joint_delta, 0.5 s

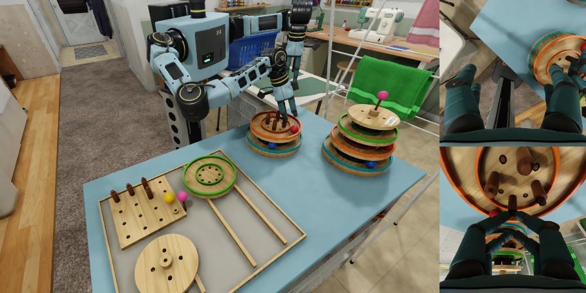R joints 67 27 -67 105 56 -89 -47, 512 -28 137, 36 18 -91, -44 90 0, 7, tips 18 -12 131, 19 11 131, -19 8 129, -19 -8 129. L joints 95 43 -79 111 -82 102 3, 425 137 223, 0 0 -100, 41 -91 0, 112, tips 19 66 131, 19 -66 131, -19 -66 131, -19 66 131. Torso joints 667. Base. Camera 728 -740 555, -48 61 -63, 80 60 -3

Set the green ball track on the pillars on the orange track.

R513571547564566456474566t500462500i500539500m500542502r500458502 L500499500500500500501500
